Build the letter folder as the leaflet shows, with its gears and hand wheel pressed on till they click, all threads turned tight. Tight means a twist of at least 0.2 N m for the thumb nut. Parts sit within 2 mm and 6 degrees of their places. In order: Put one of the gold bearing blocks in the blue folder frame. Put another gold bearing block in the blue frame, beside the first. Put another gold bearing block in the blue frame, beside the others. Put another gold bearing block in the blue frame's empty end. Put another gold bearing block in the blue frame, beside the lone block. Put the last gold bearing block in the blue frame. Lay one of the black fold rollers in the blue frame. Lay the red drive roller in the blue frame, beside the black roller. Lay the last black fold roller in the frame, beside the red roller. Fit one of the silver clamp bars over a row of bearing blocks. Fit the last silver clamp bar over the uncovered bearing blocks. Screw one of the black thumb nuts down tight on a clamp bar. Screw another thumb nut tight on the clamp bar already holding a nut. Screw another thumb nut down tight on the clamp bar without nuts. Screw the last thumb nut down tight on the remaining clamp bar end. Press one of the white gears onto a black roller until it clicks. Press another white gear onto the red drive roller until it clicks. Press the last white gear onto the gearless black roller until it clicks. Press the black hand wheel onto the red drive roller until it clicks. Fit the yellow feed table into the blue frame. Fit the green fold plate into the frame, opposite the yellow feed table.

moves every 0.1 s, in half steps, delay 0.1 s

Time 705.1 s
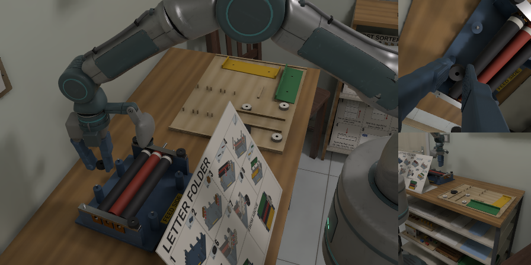C540 R437672420501600500600499492024e519562403

hold
R497496484
R489496463
R481498437
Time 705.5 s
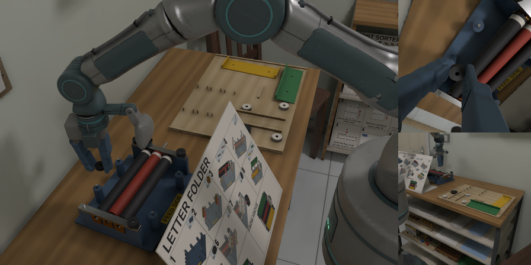C540 R435671417501600500600499492024e518563401

R476500426
R474502420
R476504428
R484512449
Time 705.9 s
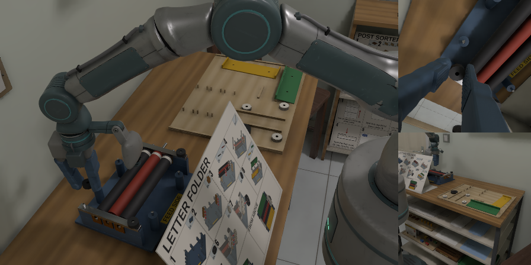C540 R431672403501600500600499492024e516566396

R494518472
R499512490
R502504498
hold
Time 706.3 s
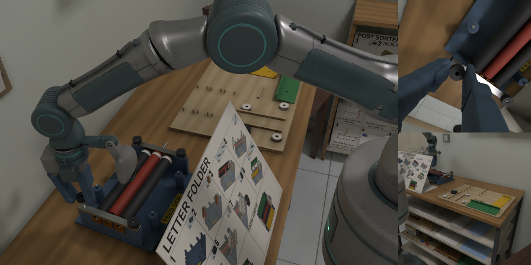C540 R429675398501600500600499492024e514569392

hold
R502490504500484500500
R502484506500468500500
R502490506500468500500
R504504504500476500500
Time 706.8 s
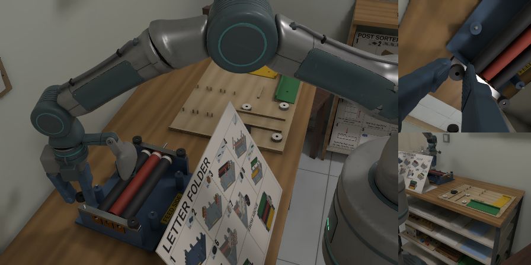C540 R429674398501600500600499503024e514569392

R504510502
hold
R504498501500500500500
hold
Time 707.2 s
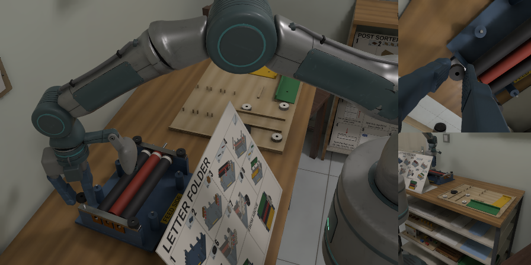C540 R429675398501600500599499514024e514569392

R502496500
hold
R502500500501500494500
R502504498502500484500
R500510498504500482500
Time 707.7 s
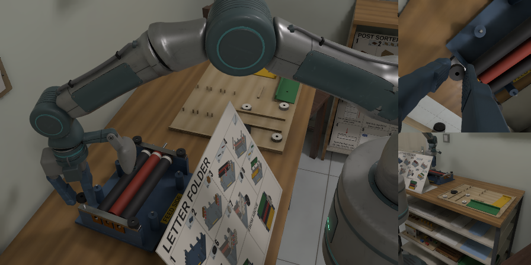C540 R429676398504600501599496514024e513570392

R502516500
R504516500
R506514503
R506516501
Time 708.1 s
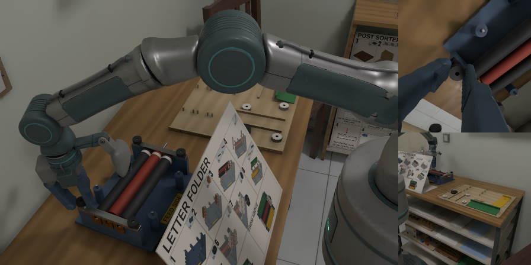C540 R428678398510599502599490514024e510578391

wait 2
R508512503
hold
R508510503
R506504503
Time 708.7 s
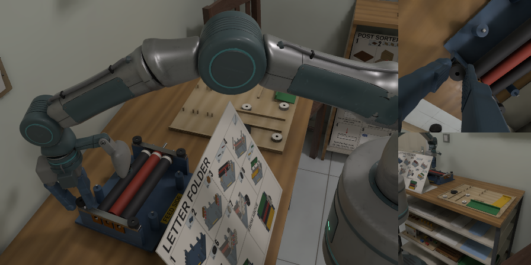C540 R428679398510600502599490514023e510578391

R506500503
R506498503
R506498501
hold
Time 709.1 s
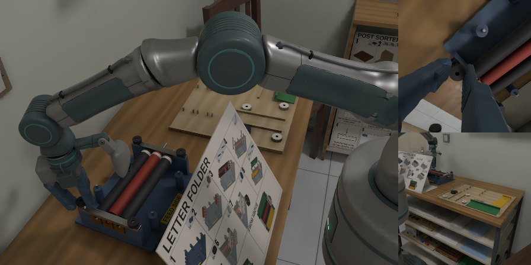C540 R428679398511599502598489514023e510578391

R506496501
R506496501
hold
R506498503
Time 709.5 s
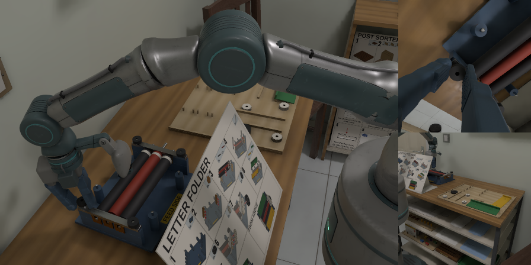C540 R429679398510599502599490514023e510578391

hold
R504498504
R502496504
R502496502
R500496500
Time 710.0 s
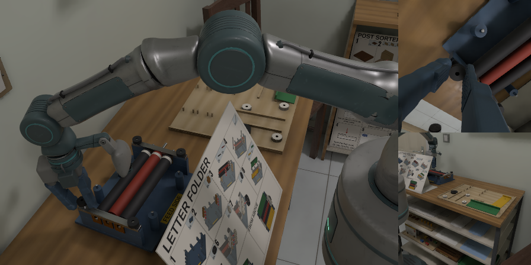C540 R428679398511599502598489514023e510578392

R502498498500500500500
hold
R506496499
R506496499
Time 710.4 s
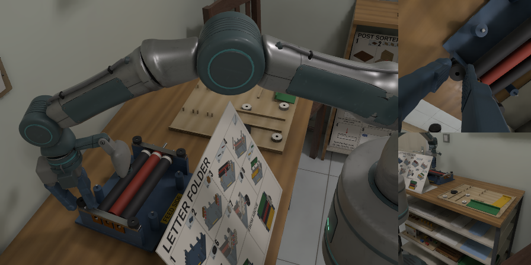C540 R428679398511599502598489514023e510578391

R506496501
R506498503
hold
R504498504
R502496504
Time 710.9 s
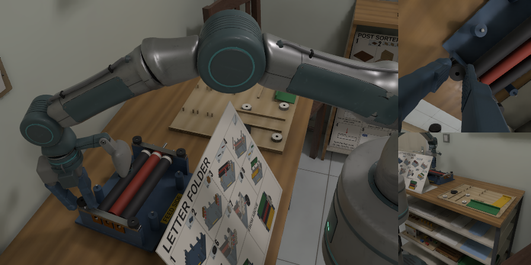C540 R429679398510599502598489514023e510578391

hold
R500496500
R500498498
R502500498
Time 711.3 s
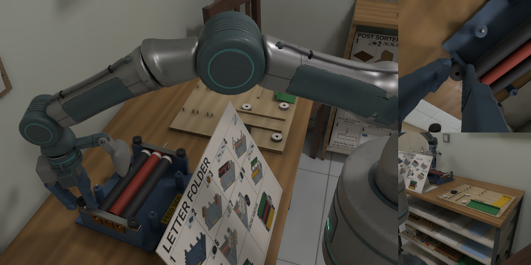C540 R428679398511599502598489514023e510579392

R506504501
hold
hold
hold
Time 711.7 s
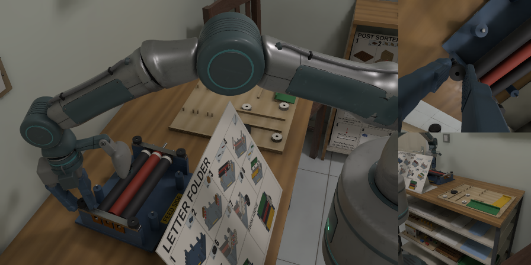C540 R428680398511599502598489514023e510579391

hold
hold
hold
R504496498
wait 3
R504498500
R502500498
R502502498
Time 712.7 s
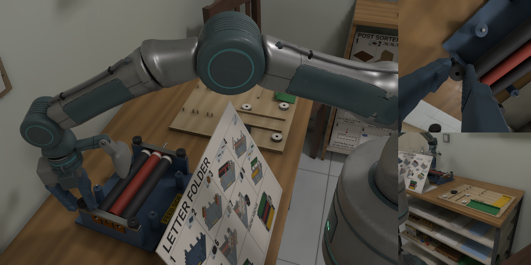C540 R429679398511599502598489514023e510578391

R504502498
hold
hold
R504498498500500500514
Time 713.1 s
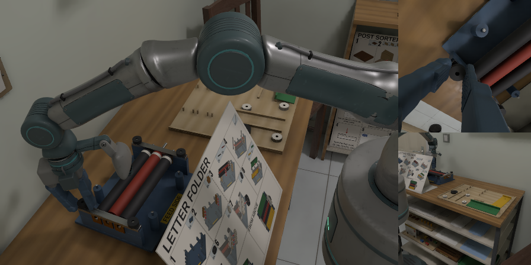C540 R428680398510599503599489513023e510579391

hold
hold
hold
R500498498
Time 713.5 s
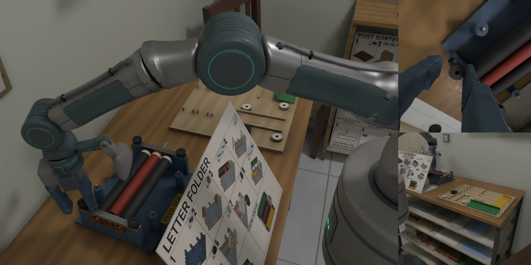C540 R429680397511599503598489514038e510579391

R499496488497498512500
R501494474494498521500
R498492469496500520500
R496494473
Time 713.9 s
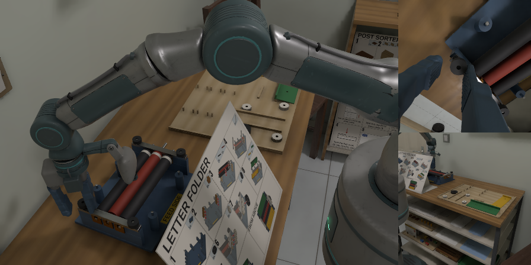C540 R429680394501600500599499514038e513571390

R490496482500500502500
R484496488
R476496499
R469496506
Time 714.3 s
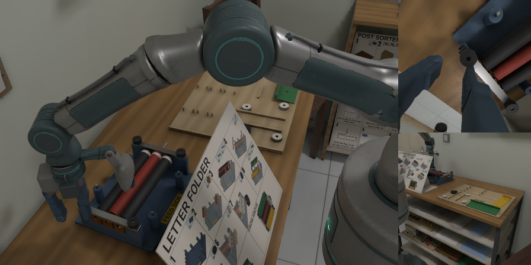C540 R425680391500600500599500514038e511574388

R469496518
R471496530
R484498540
R494498540
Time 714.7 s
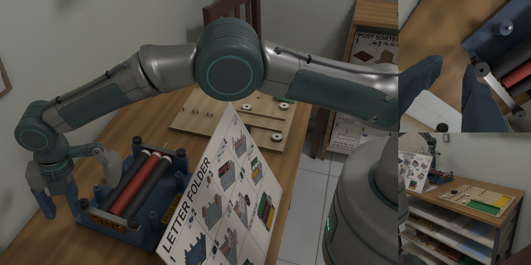C540 R420680394500600500599500514038e509580390

R510498544
R524498544
R540498534
R542496518
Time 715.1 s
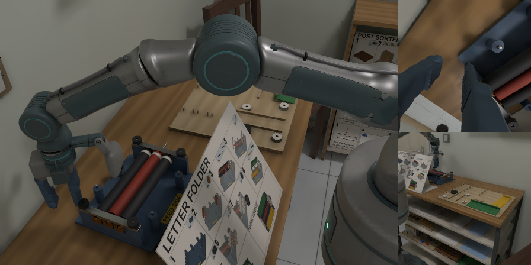C540 R420680402499600500599501514038e509581394

R546496506
R538496491
R521496483
R514496476
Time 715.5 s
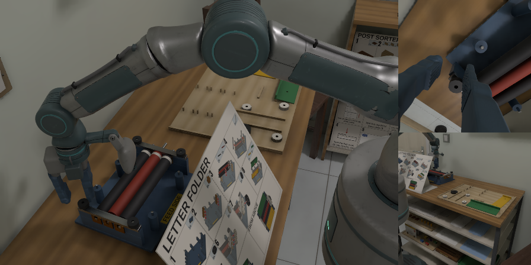C540 R427680403500600500599500514038e512573395

R510494457
R508494443
R504496446
R497498463
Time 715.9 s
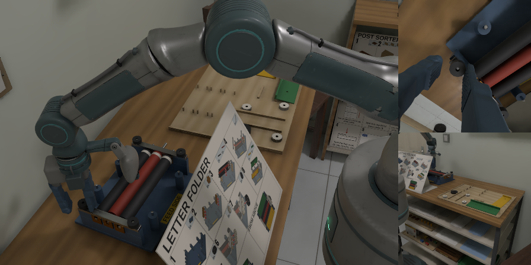C540 R429680395500600500599500514038e513571391

R491498481
R484496488
R476496497
R469496506
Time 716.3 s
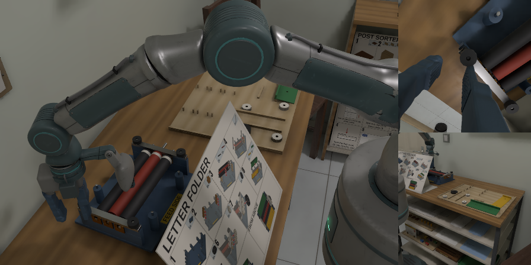C540 R426680391500600500599500514038e512573389

R469498518
R471498530
R484498540
R494498540
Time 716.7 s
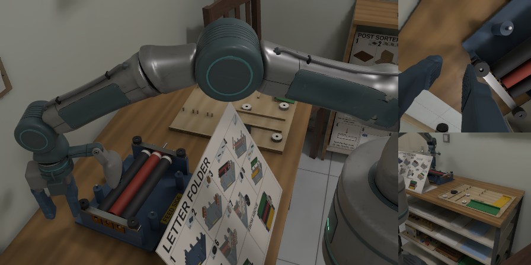C540 R419680395500600500599500514038e509582391

R510498542
R524498542
R540498534
R542496520
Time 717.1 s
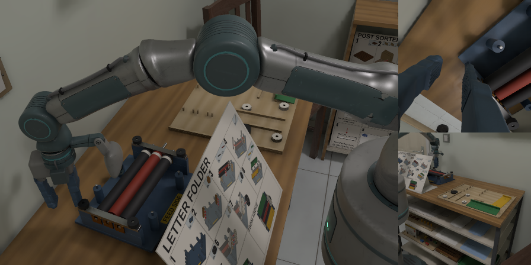C540 R420680402499600500599501514038e509581394

R546496506
R537496493
R525496481
R514496474
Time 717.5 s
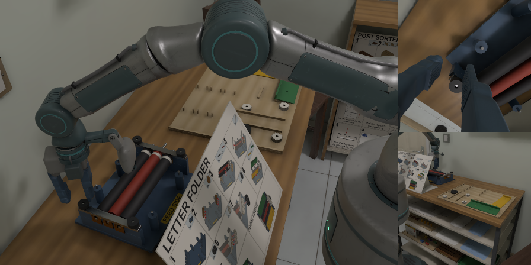C540 R427680403500600500599500514038e513573395

R510496457
R510496445
R512496457
R514498486498500498500
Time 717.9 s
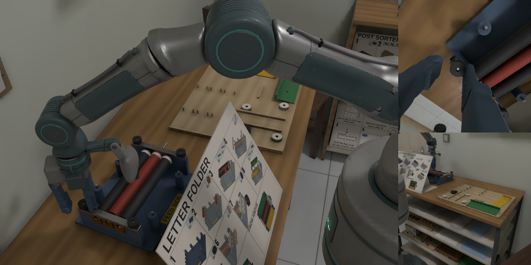C540 R429680395500600500599500514038e513570390

R508498515500500484500
R503500525504500470500
R500500518503500474500
R503500506
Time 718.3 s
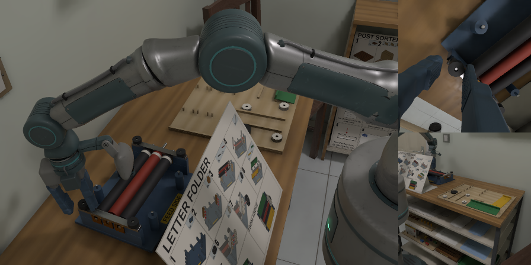C540 R429681398515599502598485514038e509582391

hold
hold
hold
R503496512498500518500
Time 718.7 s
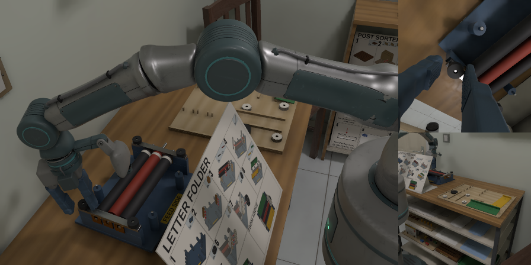C540 R430680398515599502598485514038e509582391

R501494524495500532500
R499490524495500528500
R493494509498500512500
R492500487
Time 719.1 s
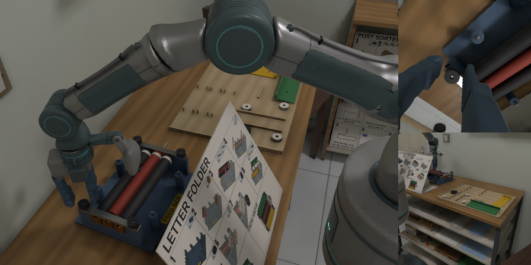C540 R429680401500600499599500514038e513571394

R500498474
R507498467
R507496467
R511496479
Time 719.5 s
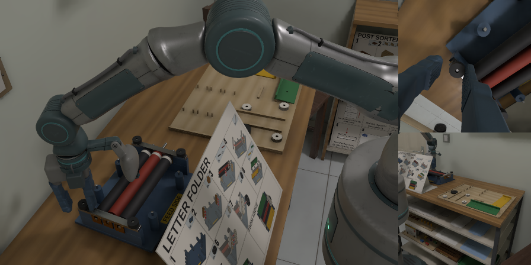C540 R429680397500600500599500514038e513571392

R514496500500500498500
R510498518503500482500
R501500524504500470500
R500502518503500474500
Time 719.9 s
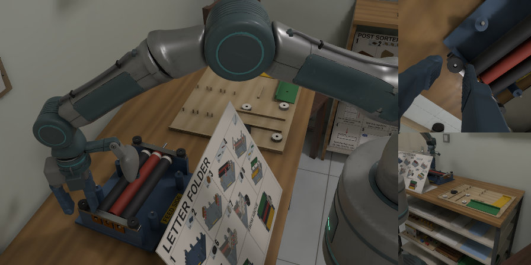C540 R430680397510599501598490514038e510577391

hold
hold
R504494500500500500500
hold
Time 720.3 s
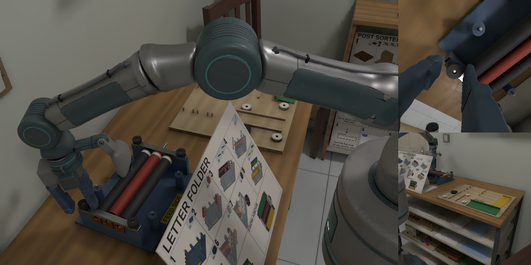C540 R430680398515599502598485514038e509581392

hold
hold
R504496500500500500463
hold
R504498500
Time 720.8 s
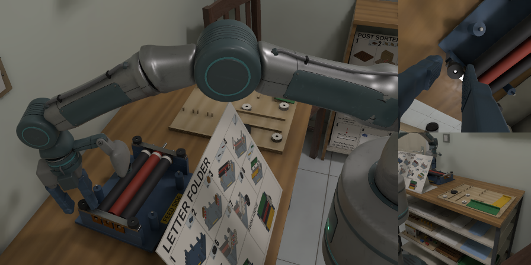C540 R430680398516599502598484514037e509582392

hold
hold
hold
R508496501500524500500
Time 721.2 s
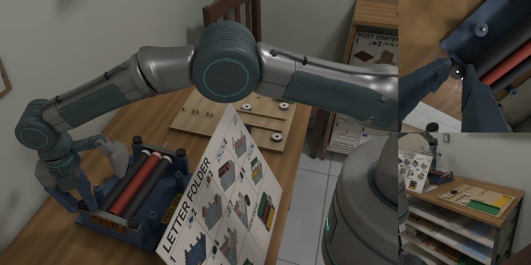C540 R429680398515599502598485514024e509582391

R507496495500568500500
R505496490500604500500
R501496488500616502500
R499496490501618502500
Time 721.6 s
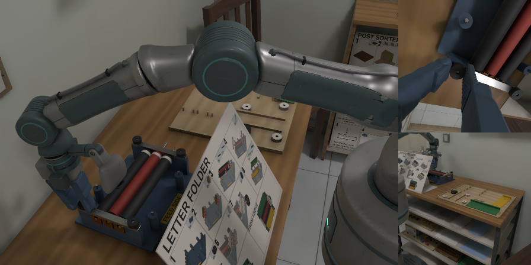C540 R428680396515599495593484466024e509583393

R497496490500618500500
R496496493498618501500
R495496493499618502500
R496496495499618502500
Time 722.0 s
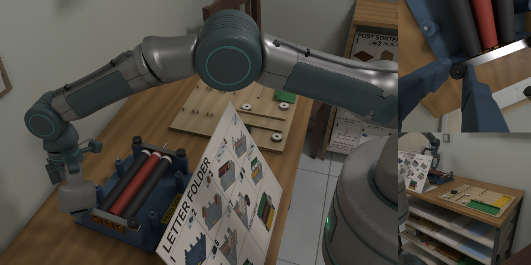C540 R426680394506599486539485409023e510579395

R495496496500618500500
R494496500500618500500
R494496501498618500500
R495496504498618501500
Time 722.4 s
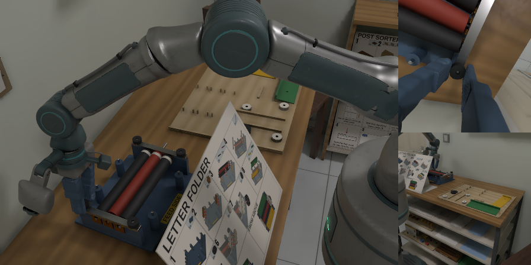C540 R423680395493599486461484409023e512573395

R496496505498616501500
R498496507499616501500
R500494507499618502500
R500494509499620502500
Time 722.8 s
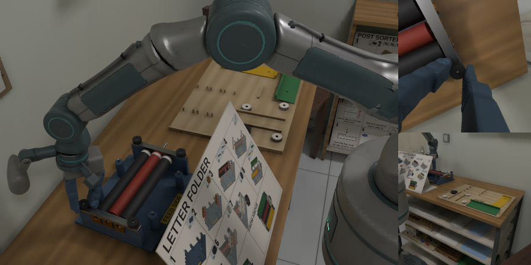C540 R422680397485599495407484465023e514569394

R504494509500620502500
R504494508500596502500
R505496505500552502500
R505496502
